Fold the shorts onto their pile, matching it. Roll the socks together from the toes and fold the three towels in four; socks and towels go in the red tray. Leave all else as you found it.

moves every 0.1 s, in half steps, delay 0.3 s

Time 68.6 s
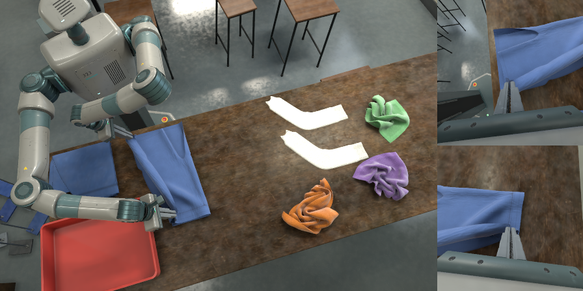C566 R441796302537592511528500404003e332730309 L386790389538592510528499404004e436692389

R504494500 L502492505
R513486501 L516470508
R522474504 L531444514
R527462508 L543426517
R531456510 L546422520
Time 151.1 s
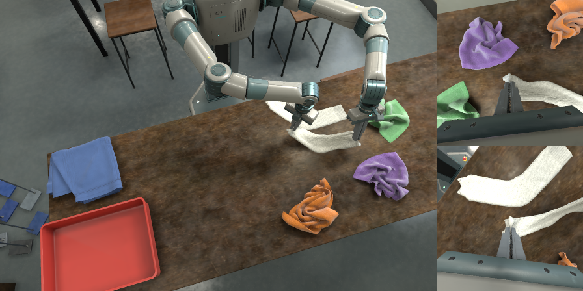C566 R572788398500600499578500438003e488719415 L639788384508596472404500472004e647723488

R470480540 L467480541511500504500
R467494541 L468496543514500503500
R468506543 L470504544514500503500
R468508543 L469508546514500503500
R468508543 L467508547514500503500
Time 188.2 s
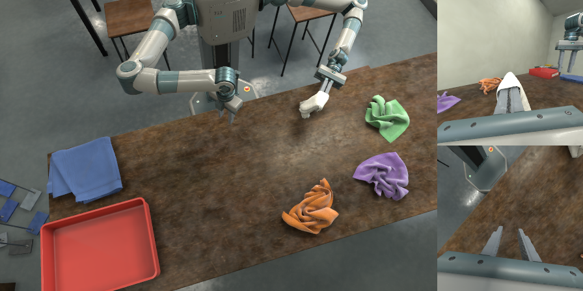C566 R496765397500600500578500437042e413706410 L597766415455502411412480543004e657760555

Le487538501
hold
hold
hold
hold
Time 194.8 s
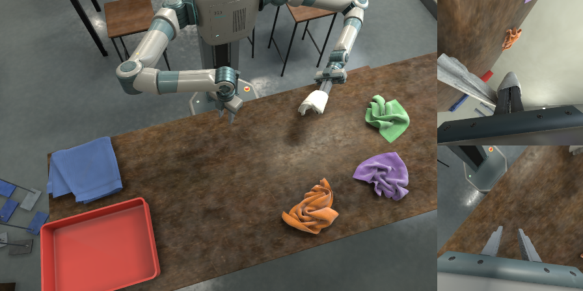C566 R496765397500600500578500437042e413706409 L597766415455502411572442462004e657759555

L499496502531498559500
L497496503530498556500e505486493
L497498503526498551500e505482491
L496496500522498543500e502498494
L494498500520500538500e484552502
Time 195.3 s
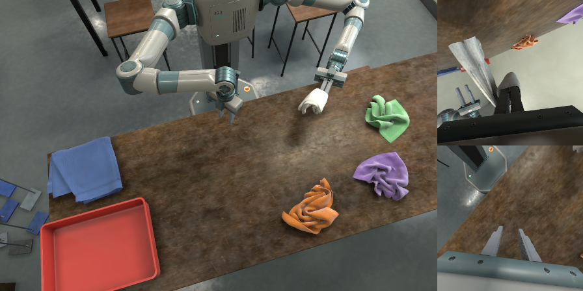C566 R496765397500600500578500437042e413706409 L597766415455502411589491455004e658758555

L495496502520500542500
L500498504524498550500
L501496503528498556500
L499498502529500558500
L497498501531500559500
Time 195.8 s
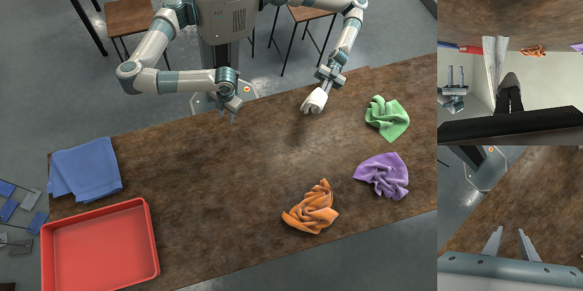C566 R496765397500600500578500437042e413706410 L596766415455502411586530458004e657761555

L497498503531498559500
L497496501531498559500
L497500503531498559500
L497498501528498560500
L499498502529498558500
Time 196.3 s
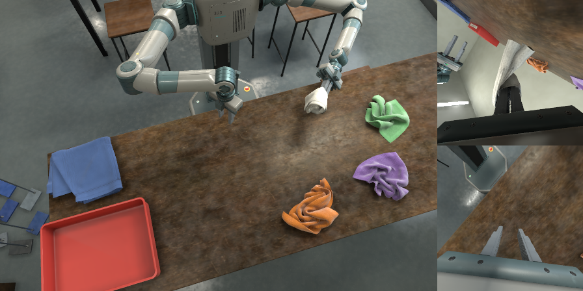C566 R496765397500600500578500437042e413706410 L597766415455502411565569468004e657760555

L499498502522500547500
L499498502513500527500
hold
hold
hold
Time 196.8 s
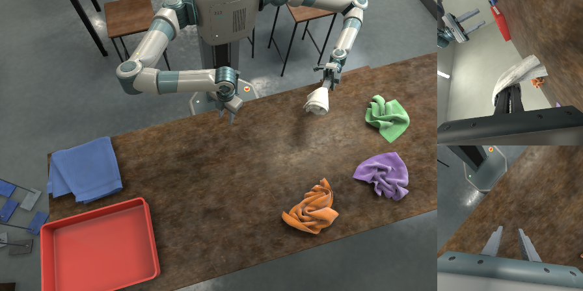C566 R496765397500600500578500437042e413706410 L597766415455502411524597490004e657760555

hold
hold
hold
hold
hold
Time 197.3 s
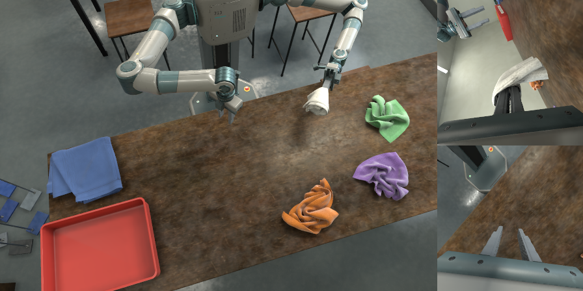C566 R496765397500600500578500437042e413706410 L597766415455502411520598492004e657760555

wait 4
R519502501503498497500 L498514493505500498500
R539504500507496494500 L498532484509500493500
R554508499509496493500 L500546477513500490500
R556508498509496493497 L503550475514500491500
R556508498507494492500 L504550478514502491500
R554506499507494492496 L503548482515500489500
R549506500507494492500 L501542485515500489500
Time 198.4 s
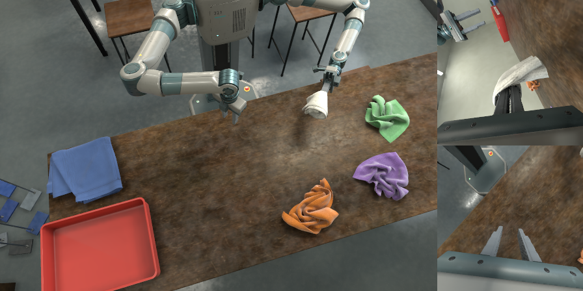C566 R502766397502600503579500439042e417708408 L597771412455507411523597496004e658757551

R545506500507496494500 L501536492513500490500
R542506501507496494500 L500532494512502492500
R540506501507496494495 L501532496512502492500
R541504499507496492500 L500530496513500490500
R541504499509496493500 L500530496513500490500
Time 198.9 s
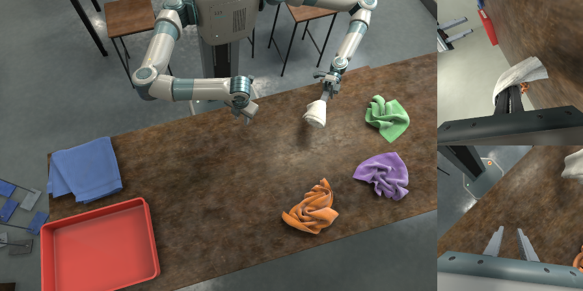C566 R514768396507599510582500442037e427711406 L598781408456519412530595506004e661749543

R540506501508496495500 L500530496513500490500
R540506501507496494495 L499530497512500492500
R540508501507496494500 L492524503509502493500
R540508501507498494500 L481518510507502494500
R539512504507498494500e539512498 L471512514507502494500
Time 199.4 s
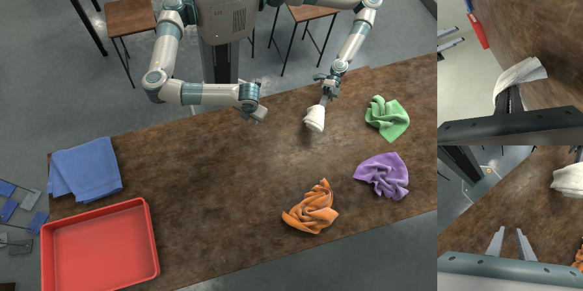C566 R524769396511598517583500445032e435714405 L598789406457530415537592514004e662740536

R539512504506498496495 L468512516505502493500
R539512504506496496500 L470510516504502495500
R540512502507496494500 L470512516504502495500
R542512503507498494500 L471512514504502495500
R540512502507498494497 L471512514504504495500
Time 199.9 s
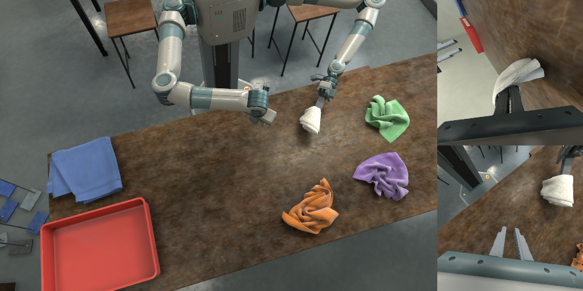C566 R534772396514596523585500447022e443717404 L595793408458537417542589518004e662735532

R538514506506498496500 L471510514504504495500
R537516510 L472506517504502495500
R537516514503498497500 L470506516504502495500
R537516514503498497500 L470506516
R537516514506498496500 L471506514503502497500
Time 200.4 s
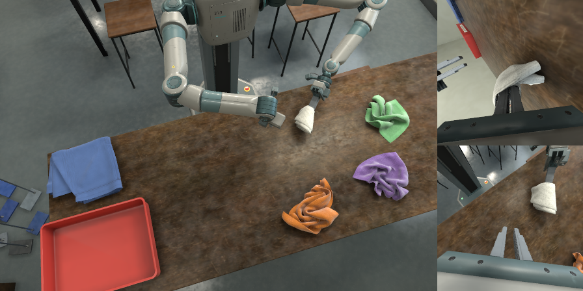C566 R544775397517594529586500449019e452721405 L589796411457540419545587520004e661732528

R536516512506498496497 L471508514503502497500
R538516513 L471506514501502496500
R538516513503498497497 L470506516501502496500
R537516514503498497500 L470506516501502496500
R535516514504498495500 L471506514503502497500
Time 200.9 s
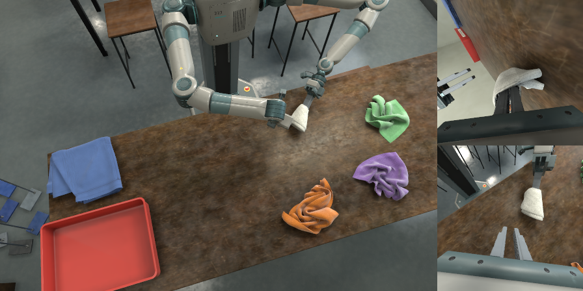C566 R553779399518593533587500450018e460725406 L583798414457543421548585521004e661729524

R535516514504500495500 L471508514504502495500
R534514511503500497500 L473506513
R524510509 L479504511
hold
R500500504501500498500
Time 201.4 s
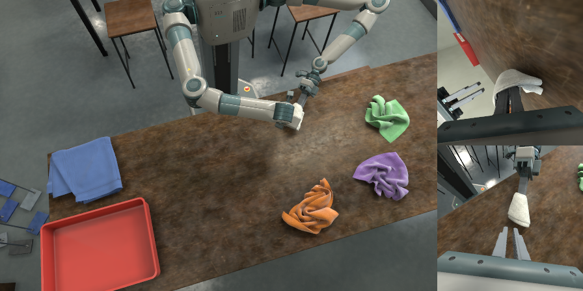C566 R562784402520591536587500452015e468728407 L576800417457546422550584522004e660728520

hold
hold
hold
hold
hold
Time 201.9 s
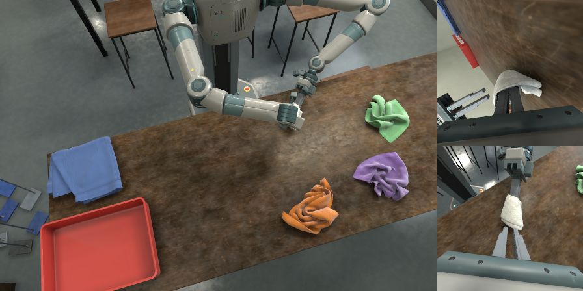C566 R565785403521591537588500452015e471729408 L574801418457547422551583522004e659728518

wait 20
R503510510500500500497
R511522517
R515534523
R517534524
R515534523
R512534524
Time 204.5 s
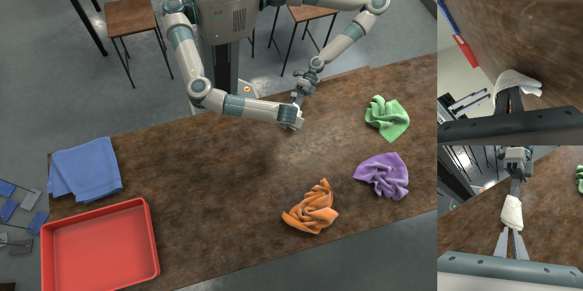C566 R566787404521590537588500452012e472731409 L574801418457547422551583522004e659728518

R508532518500500500503
R506528513
R503524510500500500497
R501524509
R501524509
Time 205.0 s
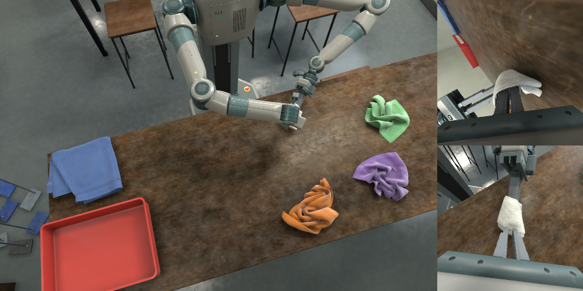C566 R570795409520591537588500452013e474735410 L574801418457547422551583522004e659728518

R501524509
R501524509
R501522509
R499516508 L497496501
hold
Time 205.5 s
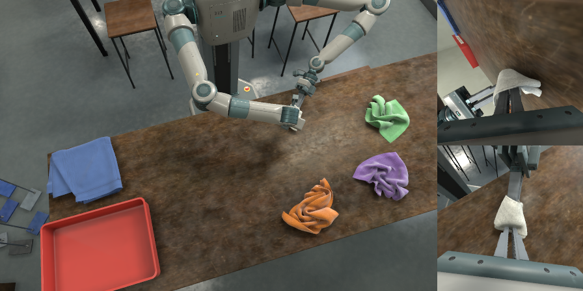C566 R571801410520591537588500452010e475739410 L574801418457547423551583522004e659727518

hold
hold
R499504502 L497500501
R499508502 L497502501
R499512502 L497504501
R497510501 L498504499
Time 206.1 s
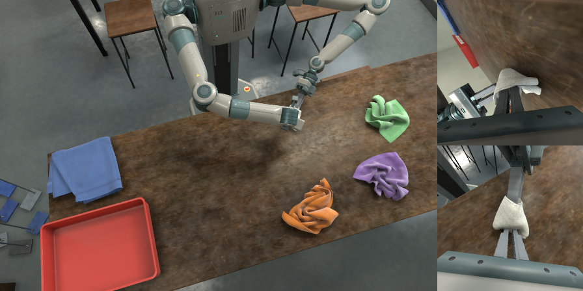C566 R571804411520591537588500452010e475741411 L574801418457547423551583522004e659727518

R497508501
L496500500
hold
R497498503
hold
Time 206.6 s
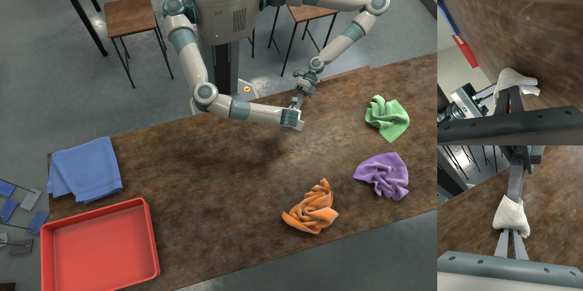C566 R571807411520591537588500452010e476742411 L574802418457547423551583522004e659728518

hold
R497502501
R497504501
hold
R499502504
hold
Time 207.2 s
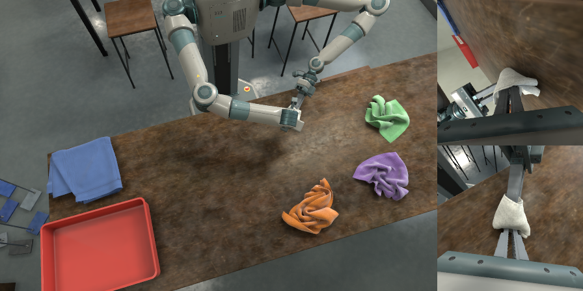C566 R571807411520591537588500452010e475742411 L574802418457547423551583522004e659728518

hold
R497498501
L497498501500500500510
L499498502500500500506
L499496502e498492493
L502494507e502490501
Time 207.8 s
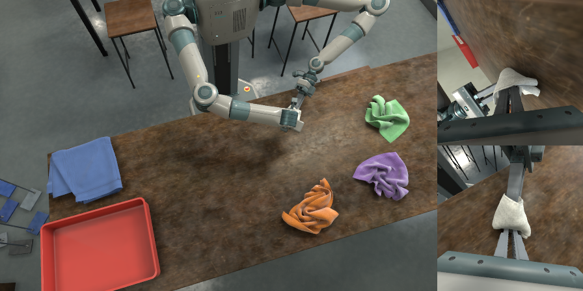C566 R571808411520591537588500452010e476743411 L574802418457547423551583522004e659729518

L502490511e502492507
L505488515
L506488517
L506490517
L504490517
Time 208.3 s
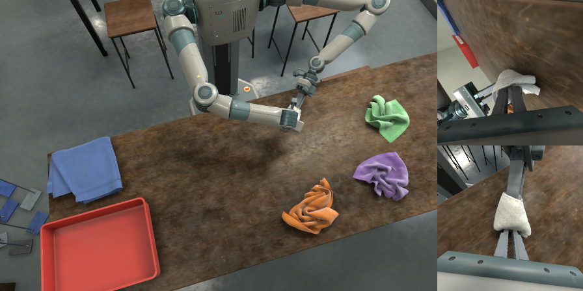C566 R571808411520590537588500452010e476743411 L575802419457547423551583522010e660727518

L505488515
L505488515
L507488516
L504490517
L502492511
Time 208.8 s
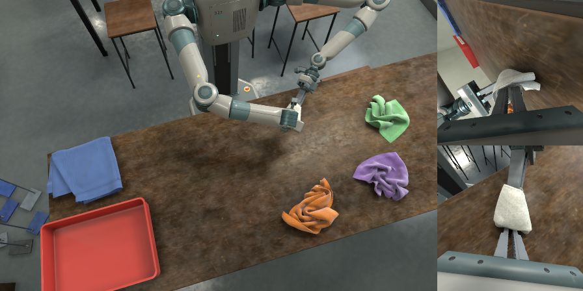C566 R571808411520591537588500452010e476743411 L576800423457547423551583522010e661726523

hold
hold
hold
hold
hold
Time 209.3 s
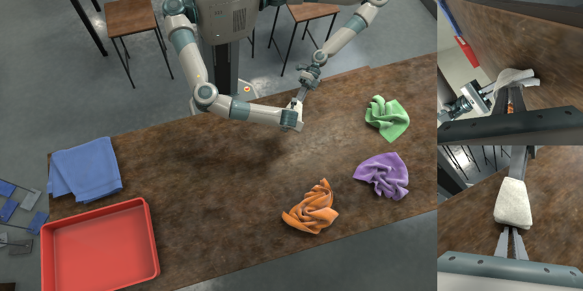C566 R571808411520591537588500452010e476743411 L578798425457547423551583522010e661725527

R494476498498500499504
R490456492498500499507
R488440487
R487438489500500500504
R489436489
R489436489500500500504
R490438487
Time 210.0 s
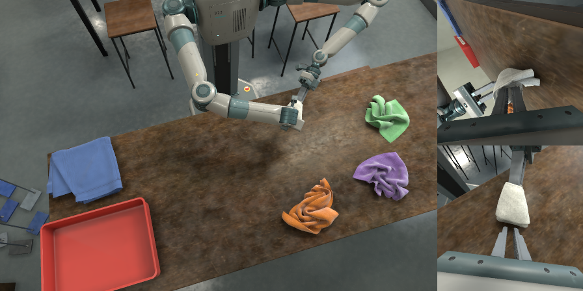C566 R570801409521591536587500451021e474739410 L578798425457547423551583522010e661725527

R490442494501500498504
R497450518502502488500
R505462547504506478503e452506486
R511468566505508470500e436520484
R513470572507510466504e430530486
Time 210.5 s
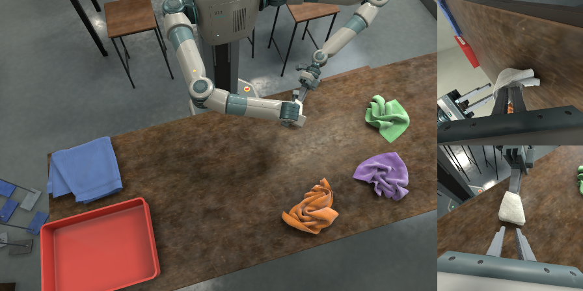C566 R569789407521591537587499451029e473732409 L578798425457547423551583522010e661725527

R514470574507510466500e433532489
R514470574507510466504e443536493
R514468574507510466500
R514472570508508469500
R515484555506504479500
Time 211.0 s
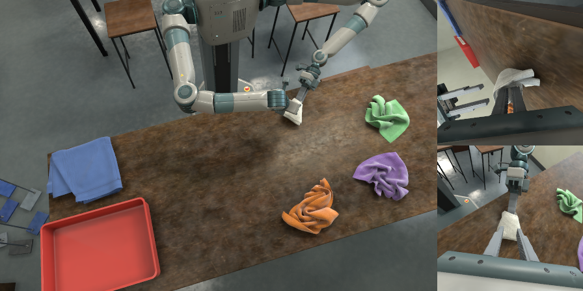C566 R572781421544582537582481445040e459735406 L578798425457547423551583522010e661725527

R518500537504502489500
R520508525
R519512522
R518514520
R516514519
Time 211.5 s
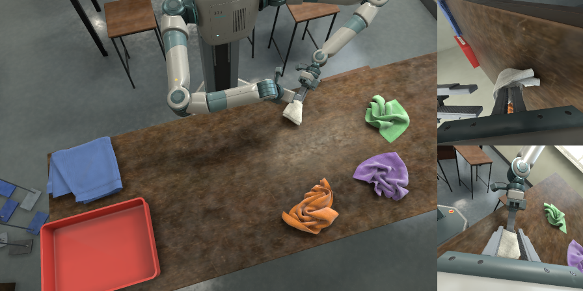C566 R576777433559571538575470441040e451741405 L578798425457547423551583522010e661725527

R516512519
R516510519
R512506513
hold
hold
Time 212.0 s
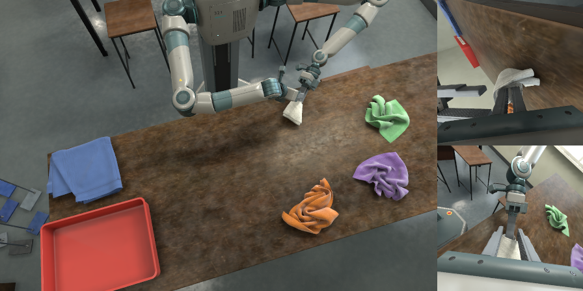C566 R580781438559571538575470441040e456744406 L578798425457547423551583522010e661725527

hold
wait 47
R504508506
R511516511
R516522515
R518524515500500500497
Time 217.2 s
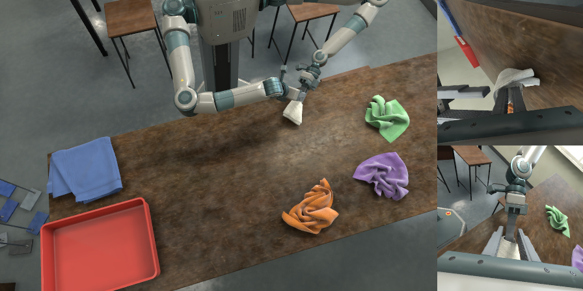C566 R582781439559571538575470441040e458744407 L578798425457547423551583522010e661725527

R518524514
R518524514
R518522515
R518522515
R518522515
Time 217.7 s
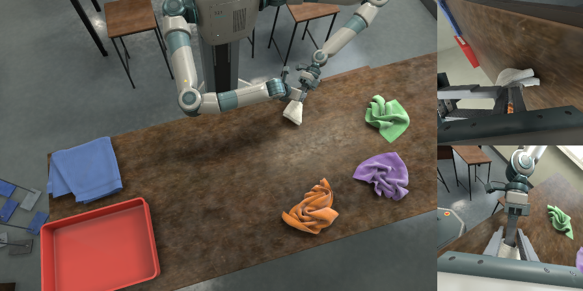C566 R585786441559571538575470441037e461747408 L578798425457547423551583522010e661725527

R516522513498500499495
R512516509
R503508503500500500496
R498502499
R496502499
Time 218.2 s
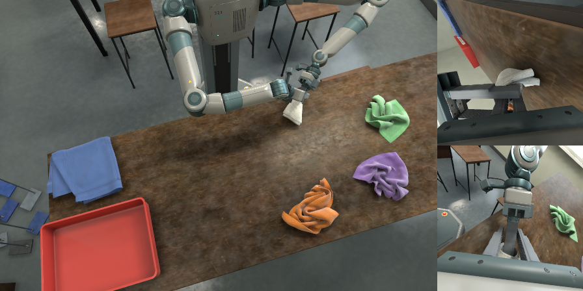C566 R590792444559571538575470441033e466750409 L578798425457547423551583522010e661725527

hold
hold
hold
hold
hold
